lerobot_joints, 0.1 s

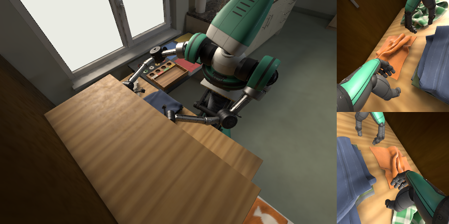R joints 43 67 -40 85 90 -53 -30, 548 -383 54, -1 0 -100, 83 55 -1, 44, tips 15 17 125, 21 77 125, 4 76 125, -12 77 121, -28 78 109. L joints 52 -7 -46 71 21 -69 11, 563 -145 56, -1 -1 -100, -79 61 0, 45, tips 15 -17 124, 21 -77 125, 4 -76 125, -12 -77 122, -28 -79 109. Torso joints 225. Base. Camera 824 254 949, -41 -41 -81, -65 76 -6
{"right_j1.pos": 43.0, "right_j2.pos": 67.1, "right_j3.pos": -40.2, "right_j4.pos": 85.2, "right_j5.pos": 89.6, "right_j6.pos": -52.6, "right_j7.pos": -30.3, "right_grip.pos": 46, "right_thumb_x.pos": 14.9, "right_thumb_y.pos": 17.2, "right_thumb_z.pos": 124.5, "right_index_x.pos": 21.0, "right_index_y.pos": 76.6, "right_index_z.pos": 125.1, "right_middle_x.pos": 4.0, "right_middle_y.pos": 75.7, "right_middle_z.pos": 125.4, "right_ring_x.pos": -12.2, "right_ring_y.pos": 76.8, "right_ring_z.pos": 121.5, "right_little_x.pos": -27.5, "right_little_y.pos": 78.3, "right_little_z.pos": 109.2, "left_j1.pos": 51.9, "left_j2.pos": -7.1, "left_j3.pos": -46.1, "left_j4.pos": 70.5, "left_j5.pos": 20.6, "left_j6.pos": -69.2, "left_j7.pos": 11.1, "left_grip.pos": 47, "left_thumb_x.pos": 15.2, "left_thumb_y.pos": -16.6, "left_thumb_z.pos": 124.0, "left_index_x.pos": 20.9, "left_index_y.pos": -76.6, "left_index_z.pos": 125.3, "left_middle_x.pos": 4.2, "left_middle_y.pos": -76.4, "left_middle_z.pos": 125.2, "left_ring_x.pos": -12.3, "left_ring_y.pos": -76.7, "left_ring_z.pos": 121.5, "left_little_x.pos": -27.7, "left_little_y.pos": -78.9, "left_little_z.pos": 109.2, "t1.pos": 225.1, "forward.pos": 0.0, "left.pos": 0.0, "turn_left.pos": 0.0}

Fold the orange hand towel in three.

{"right_j1.pos": 44.8, "right_j2.pos": 64.4, "right_j3.pos": -40.1, "right_j4.pos": 81.6, "right_j5.pos": 91.7, "right_j6.pos": -55.6, "right_j7.pos": -37.2, "right_grip.pos": 39, "right_thumb_x.pos": 14.8, "right_thumb_y.pos": 21.3, "right_thumb_z.pos": 124.0, "right_index_x.pos": 21.0, "right_index_y.pos": 73.0, "right_index_z.pos": 125.0, "right_middle_x.pos": 4.0, "right_middle_y.pos": 73.6, "right_middle_z.pos": 125.4, "right_ring_x.pos": -12.2, "right_ring_y.pos": 74.2, "right_ring_z.pos": 121.4, "right_little_x.pos": -27.5, "right_little_y.pos": 76.2, "right_little_z.pos": 109.2, "left_j1.pos": 54.2, "left_j2.pos": -6.4, "left_j3.pos": -48.3, "left_j4.pos": 68.4, "left_j5.pos": 23.4, "left_j6.pos": -67.6, "left_j7.pos": 11.7, "left_grip.pos": 39, "left_thumb_x.pos": 15.1, "left_thumb_y.pos": -20.5, "left_thumb_z.pos": 124.0, "left_index_x.pos": 20.9, "left_index_y.pos": -72.9, "left_index_z.pos": 125.3, "left_middle_x.pos": 4.2, "left_middle_y.pos": -72.8, "left_middle_z.pos": 125.2, "left_ring_x.pos": -12.3, "left_ring_y.pos": -73.6, "left_ring_z.pos": 121.5, "left_little_x.pos": -27.7, "left_little_y.pos": -75.3, "left_little_z.pos": 109.2, "t1.pos": 225.3, "forward.pos": 0.0, "left.pos": 0.0, "turn_left.pos": 0.0}
